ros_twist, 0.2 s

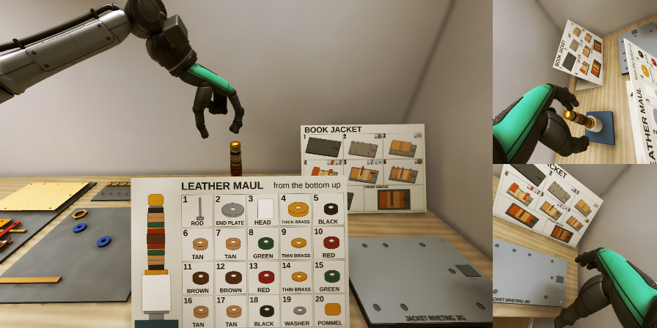R 379 -425 251, 0 0 -100, 97 -26 0, 96, tips 15 -12 123, 21 106 124, 4 106 125, -13 107 122, -28 104 102. L 557 93 328, 0 1 -100, -57 82 1, 55, tips 15 -12 124, 24 -82 125, 7 -82 125, -10 -40 66, -21 -39 59. Base. Camera 157 6 467, 87 6 -49, 7 -100 -1

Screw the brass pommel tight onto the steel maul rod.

right_twist: {linear: {x: 0.000, y: 0.000, z: 0.000}, angular: {x: 0.00, y: 0.00, z: 0.00}}
right_gripper: {position: 0.096}
right_thumb: {thumb_x: 0.000, thumb_y: 0.000, thumb_z: 0.000}
right_index: {index_x: 0.000, index_y: 0.000, index_z: 0.000}
right_middle: {middle_x: 0.000, middle_y: 0.000, middle_z: 0.000}
right_ring: {ring_x: 0.000, ring_y: 0.000, ring_z: 0.000}
right_little: {little_x: 0.000, little_y: 0.000, little_z: 0.000}
left_twist: {linear: {x: 0.000, y: 0.000, z: 0.000}, angular: {x: 0.00, y: 0.00, z: 0.00}}
left_gripper: {position: 0.056}
left_thumb: {thumb_x: 0.000, thumb_y: 0.000, thumb_z: 0.000}
left_index: {index_x: 0.000, index_y: 0.000, index_z: 0.000}
left_middle: {middle_x: 0.000, middle_y: 0.000, middle_z: 0.000}
left_ring: {ring_x: 0.000, ring_y: 0.000, ring_z: 0.000}
left_little: {little_x: 0.000, little_y: 0.000, little_z: 0.000}
cmd_vel: {linear: {x: 0.000, y: 0.000}, angular: {z: 0.00}}
